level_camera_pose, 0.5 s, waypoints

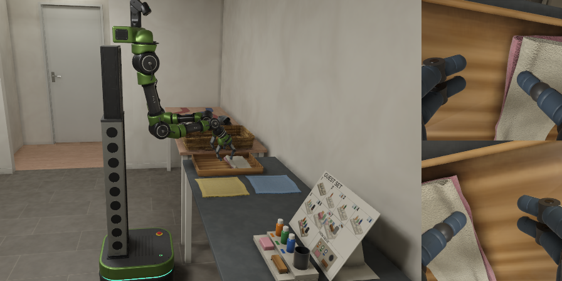R 115 733 2162, 10 100 2, -99 10 -9, 50, tips 0 -34 145, 12 33 147, -12 33 147. L 80 730 2358, 10 99 2, 96 -10 26, 50, tips 0 34 145, 12 -33 146, -12 -33 146. Base. Camera 1632, 1 28 96, 100 -3 0
R529683790510600502401510491050t500500500i500500500m500500500 L520683839510599502596490526050t500500500i500500500m500500500 B500500500

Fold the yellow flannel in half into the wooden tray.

R521658789500600500400500491050 L512657838500600501597499526050
